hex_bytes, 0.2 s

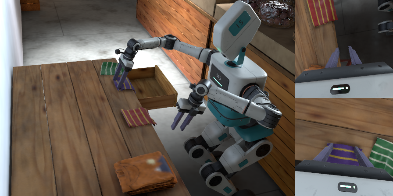R -128 1045 1828, -36 93 -13, -34 0 94, 88. L 202 983 1313, -32 94 11, 91 28 30, 40. Base. Camera 1864, 3 53 85, 100 -6 0

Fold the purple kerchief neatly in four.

7F480B8107F28048184F2800800800800800800AF6800800800
